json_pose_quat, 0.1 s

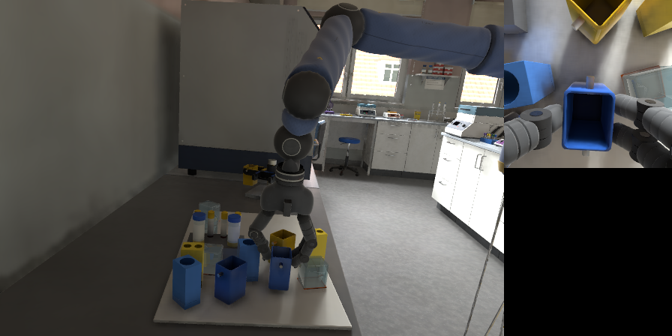R 799 59 93, -1 -14 -99, -99 12 0, 41, tips 0 -32 176, 15 31 178, -15 31 178. Base. Camera 922 786 463, -6 -97 -24, -100 4 7
{"arm": {"position": [0.799, 0.059, 0.093], "rotation": [0.051, 0.662, -0.746, 0.047], "gripper": 0.041, "thumb": [0.000, -0.032, 0.176], "index": [0.015, 0.031, 0.178], "middle": [-0.015, 0.031, 0.178]}, "base": [0.000, 0.000, 0.000]}

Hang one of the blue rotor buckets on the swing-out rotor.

{"arm": {"position": [0.799, 0.058, 0.127], "rotation": [0.051, 0.664, -0.745, 0.047], "gripper": 0.026, "thumb": [0.000, -0.018, 0.172], "index": [0.015, 0.021, 0.175], "middle": [-0.015, 0.020, 0.175]}}
